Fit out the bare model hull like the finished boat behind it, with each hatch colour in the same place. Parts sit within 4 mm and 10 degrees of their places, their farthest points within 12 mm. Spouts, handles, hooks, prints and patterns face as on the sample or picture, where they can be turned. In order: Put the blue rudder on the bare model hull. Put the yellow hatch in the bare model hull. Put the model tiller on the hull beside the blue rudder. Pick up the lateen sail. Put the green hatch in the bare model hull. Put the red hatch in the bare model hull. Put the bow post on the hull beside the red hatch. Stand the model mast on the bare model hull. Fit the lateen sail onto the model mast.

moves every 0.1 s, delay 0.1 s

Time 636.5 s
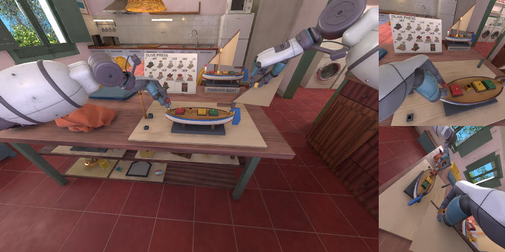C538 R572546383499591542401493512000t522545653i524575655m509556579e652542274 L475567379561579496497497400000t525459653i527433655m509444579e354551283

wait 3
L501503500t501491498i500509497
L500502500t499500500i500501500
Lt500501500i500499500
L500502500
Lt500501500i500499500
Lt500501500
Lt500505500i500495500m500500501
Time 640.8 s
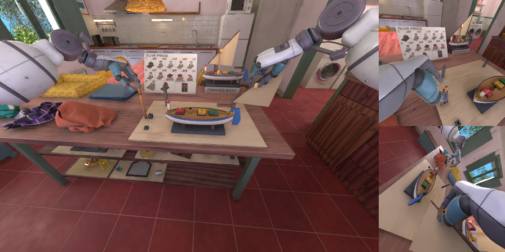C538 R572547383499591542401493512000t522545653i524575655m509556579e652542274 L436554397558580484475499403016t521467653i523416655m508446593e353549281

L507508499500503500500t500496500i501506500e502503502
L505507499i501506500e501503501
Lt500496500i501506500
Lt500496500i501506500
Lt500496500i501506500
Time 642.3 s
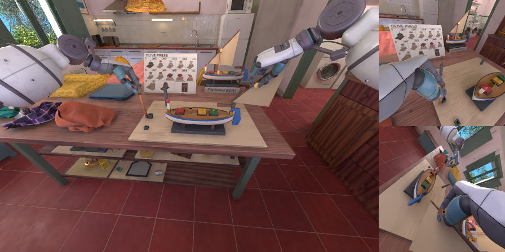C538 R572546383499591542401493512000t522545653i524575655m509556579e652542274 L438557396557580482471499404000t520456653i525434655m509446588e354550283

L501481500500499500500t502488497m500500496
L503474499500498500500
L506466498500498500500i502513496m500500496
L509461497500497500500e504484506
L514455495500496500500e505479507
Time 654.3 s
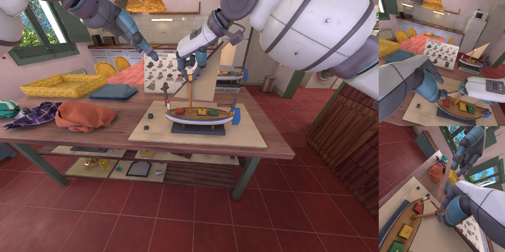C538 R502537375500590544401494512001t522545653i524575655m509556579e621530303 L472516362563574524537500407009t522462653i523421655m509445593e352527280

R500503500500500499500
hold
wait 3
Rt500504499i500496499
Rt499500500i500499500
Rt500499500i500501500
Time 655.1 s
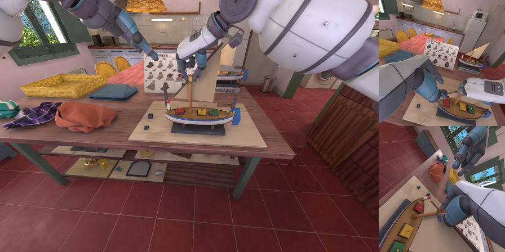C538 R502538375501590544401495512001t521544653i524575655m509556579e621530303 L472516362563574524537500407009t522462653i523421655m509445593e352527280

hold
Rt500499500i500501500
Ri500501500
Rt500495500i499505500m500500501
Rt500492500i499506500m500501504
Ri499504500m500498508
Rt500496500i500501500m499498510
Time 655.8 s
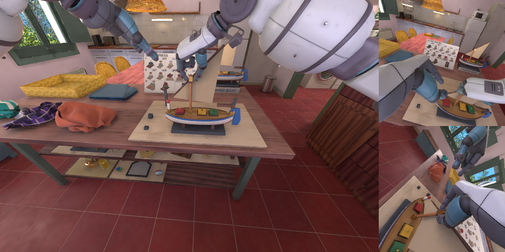C538 R502538375501590544401495512009t521539653i523581655m509556580e621530303 L472516362563574524537500407009t522462653i523421655m509445593e352527280

hold
Rm500501504
R500499500t500498500i500501500m500500503
R500496498t500495500i499504500m500500503e502494498
R500491496t500491500i499508500
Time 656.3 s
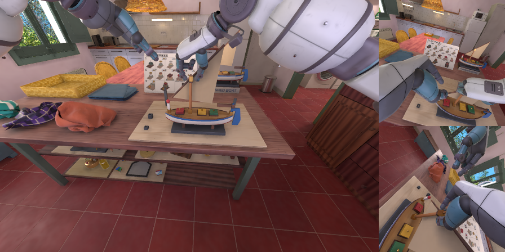C538 R502538375501590544401495512013t521535653i523582655m509555590e621530303 L472516362563574524537500407009t522462653i523421655m509445593e352527280

R500484493t500489500i498510500
R499477491t500489500i499510500
R499470488
R499466485
R499466485e498480498
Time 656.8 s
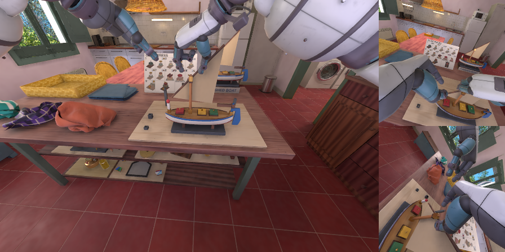C538 R502528371501590545401495512033t521521653i522595655m508554593e621524303 L472516362563574524537500407009t522462653i523421655m509445593e352527280

R499469486e498479497
R500475489
R500479491
R500487494
R500490497
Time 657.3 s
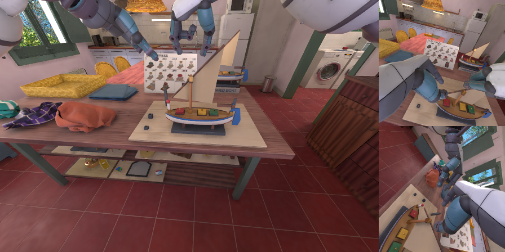C538 R502513364501590544401495512035t521520653i522596655m508554593e620516302 L472516362563574524537500407009t522462653i523421655m509445593e352527280

R500496499
hold
hold
hold
hold
R500505501501500500500t500505500i500496500 L497504504500501499500t500503500i500497500
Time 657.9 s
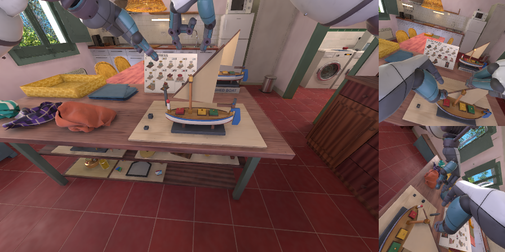C538 R502511363501590544401495512035t521520653i522596655m508554593e619514302 L472516362563574524537500407009t522462653i523421655m509445593e352527280

R500511503503500500500t501504500i500496499 L493508510t500507500i499494500
R500520507506500501500t501510499i501490499m500500497 L488514518501503497500t500510500i499491500
R501526509509500502500t500502500i500498500m500500501 L484518525502506496500t500511500i499489500
R501531509512500502500t500504500i500496500m500500501e517521492 L478525532502508494500t500509500i499491500
R501532508513500502500t500498501i500503501 L474528538502510492500
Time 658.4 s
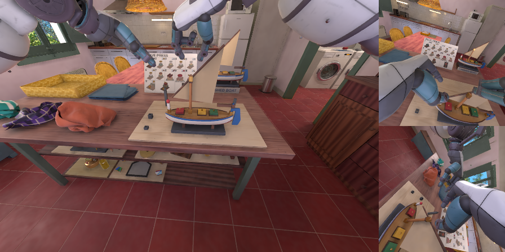C538 R502521367500583556401492512025t521526653i522589655m509554592e624522300 L465524372569570520529499404027t521475653i522409655m509445593e348534275

R500530506511500502500i500502500 L472531540502512491500
R500525505509500502500 L472531541503512491500e495519492
R500519503t500499500 L474529539503510492500e497517495
R501513501502500500500 L476526534502509493500
L481521528502507494500
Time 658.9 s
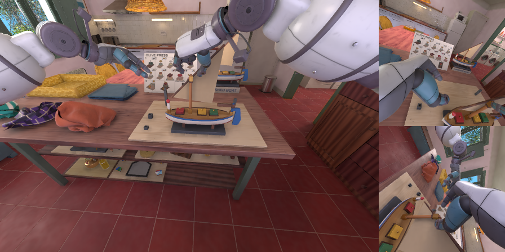C538 R502532369498575566401488510027t521525653i522591655m509554593e629530297 L453537390580560508510500401031t521477653i522407655m509445593e346543272

L485517522501504496500
L490512516501502498500
R500500499 L494507510501501499500
L497504505
L499501501
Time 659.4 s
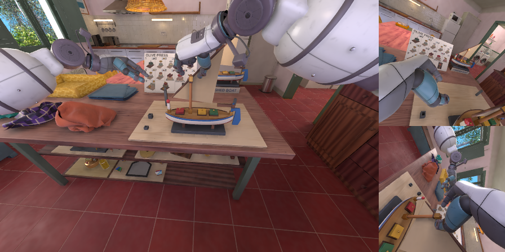C538 R502533369498575566401488510028t521525653i522591655m509554593e629531297 L447544399583555504503502400031t521477653i522407655m509445593e348549275

L500500500500500500500
hold
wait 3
R500503504500500501500t500504500i500497500
R500507509500499501500t500506500i500496500
R500510511i500496500
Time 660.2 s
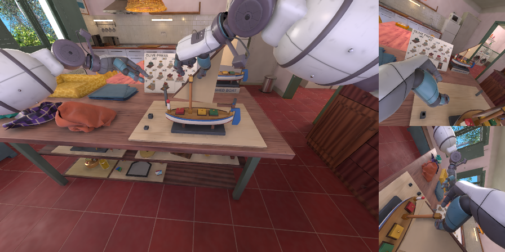C538 R502534371497575566401487510025t522527653i522590655m509554593e630532297 L447544399583555504503502400031t521477653i522407655m509445593e348549275

R500510511499499501500t500505500i500496500
R501508508t500504500i501496500
R501506505500500500500t500504500i501496500
R500503503t500504500i501496500
Rt500504500i500496500
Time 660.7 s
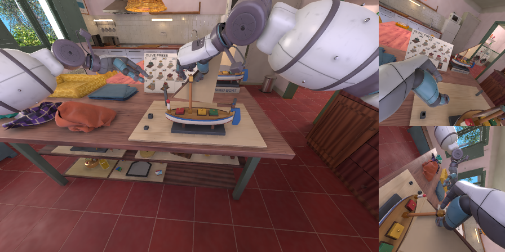C538 R502538375496575566401487509015t522534653i523584655m509554593e629535298 L447544399583555504503502400031t521477653i522407655m509445593e348549275

Rt500505500i500496500
Rt500505500i500496500
Rt499505500i500496500
Rt499505500i500496500
Rt499505500i500496500
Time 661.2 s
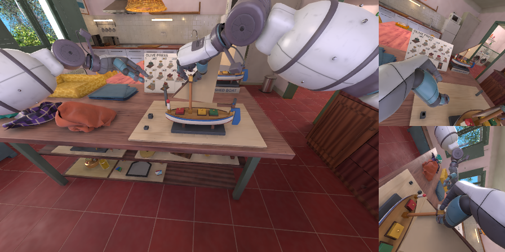C538 R502538375496575566401487509005t522541654i523578655m509554593e629535298 L447544399583555504503502400031t521477653i522407655m509445593e348549275

Rt500505499i501496500
Rt500501499i501495500
Rt501505499i501496499
Rt501512496i501490496m500500497
R500500500501500499500t502519494i502485494m500499496
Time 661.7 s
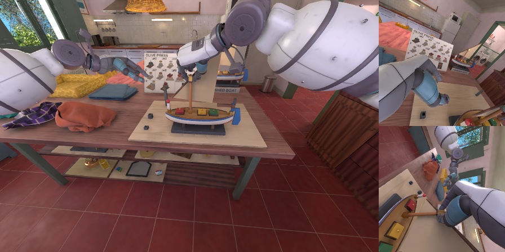C538 R502538375496575566401487509001t522543653i524574655m509554593e629535298 L447544399583555504503502400031t521477653i522407655m509445593e348549275

R499500499501499498500t502519493i503483494
R498500499501499498500m500500496
R498500499501500498500m500500496
R498500499501500498500m500500496
Rm500500496
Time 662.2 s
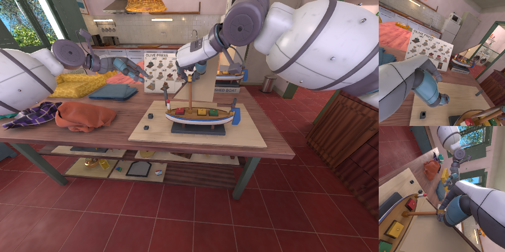C538 R501538375498574567401490508000t522545653i525574654m509554586e628534299 L447544399583555504503502400031t521477653i522407655m509445593e348549275

hold
Rm500500496
hold
Rt502517494m500501497
hold
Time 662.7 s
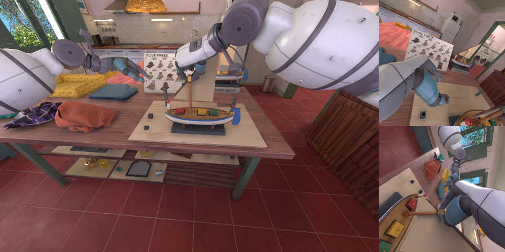C538 R501538375498574567401490508000t522545653i525574654m509555580e628534299 L447544399583555504503502400031t521477653i522407655m509445593e348549275

hold
R501500500501500501500m500501499
R501500499502500501500
R502501499502500501500
R501501499502500502500
R501501499
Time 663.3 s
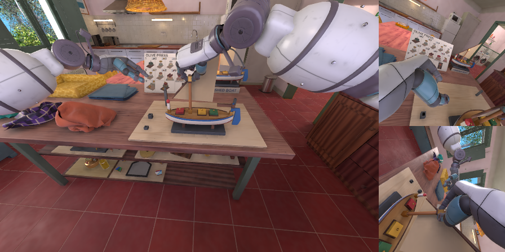C538 R501538374497572569401488508000t522545653i525574654m509556579e629535298 L447544399583555504503502400031t521477653i522407655m509445593e348549275

R501501499501500501500
R501500500501500500500
R500500500
hold
hold
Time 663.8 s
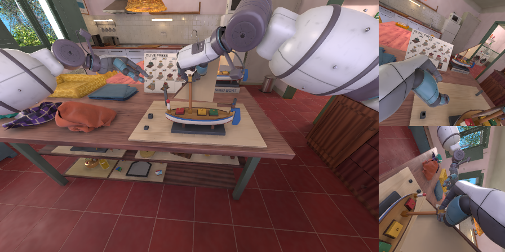C538 R502538374496571570401487508000t522546653i525574654m509556579e630536297 L447544399583555504503502400031t521477653i522407655m509445593e348549275

hold
Rt501509497i501491497
Rt499500500i500499500
Rt500499500i500501500
R499500500500500501500
Rt501500500i500501500
Rt500499500i500501500
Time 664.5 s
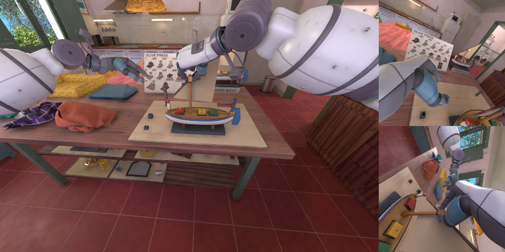C538 R502538374496571570401487508002t521543653i524576655m509556579e630537297 L447544399583555504503502400031t521477653i522407655m509445593e348549275

Rt500495500i499505500m500500501
Rt500491500i499507500m500499506
Ri499505500m500498509
Rt500496500i499501500m500498509
Rm500500507
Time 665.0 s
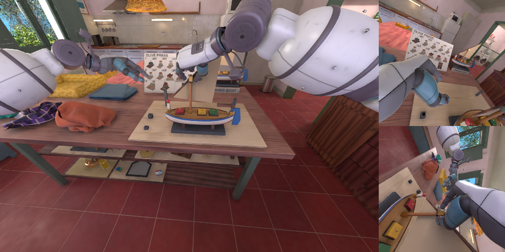C538 R501538374496571570401486508013t521535653i523583655m509554587e630537297 L447544399583555504503502400031t521477653i522407655m509445593e348549275

Rm500500503
R500499500t500498500i500501500m500500503
R500496498t500494500i499505500m500500502
R500492494t500491500i499508500m500501502
R501487489t500489500i498510500e503490497
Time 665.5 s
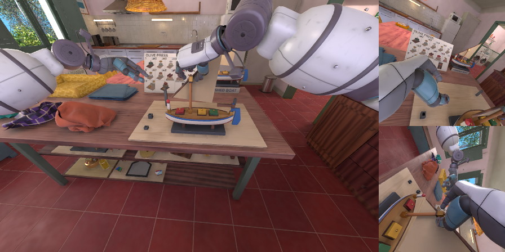C538 R501537374495571570401486508018t521531653i523585655m509554592e630536297 L447544399583555504503502400031t521477653i522407655m509445593e348549275

R501482485t500489500i499510500e503484496 L500500499
R501476480t500493500e502482496
R501471476
R500472476
R500475478
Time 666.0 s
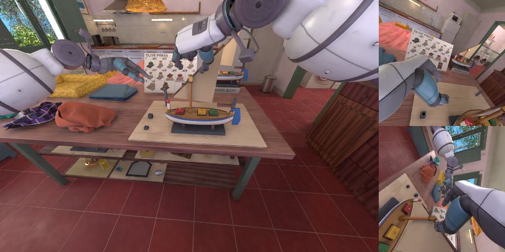C538 R502526364496571570401486508035t521520653i521596655m509555593e632529295 L447544399583555504503502400031t521477653i522407655m509445593e348549275

R501480482
R501484486
R500489490
R500492494
R500496497
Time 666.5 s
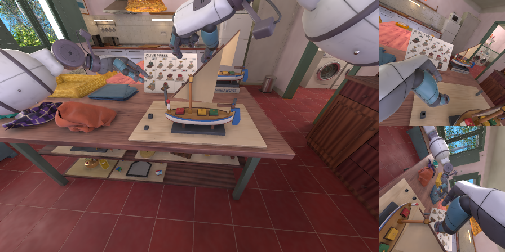C538 R502517356496571570401486508035t521520653i521596655m509555593e632524294 L447544399583555504503502400031t521477653i522407655m509445593e348549275

hold
hold
hold
hold
hold
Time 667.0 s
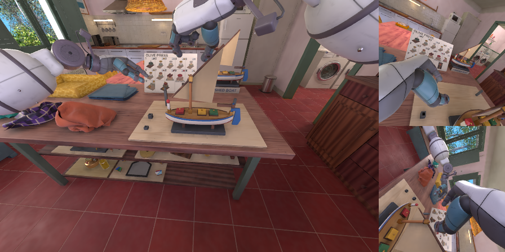C538 R502516355496571570401486508035t521520653i521596655m509555593e632523294 L447544399583555504503502400031t521477653i522407655m509445593e348549275

hold
hold
hold
hold
hold
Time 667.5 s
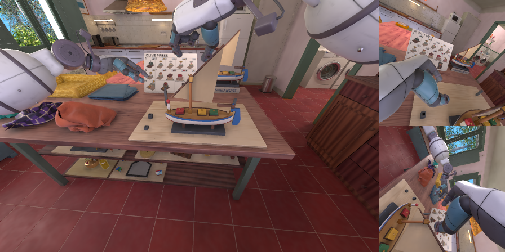C538 R502516355496571570401486508035t521520653i521596655m509555593e632523294 L447544399583555504503502400031t521477653i522407655m509445593e348549275

done
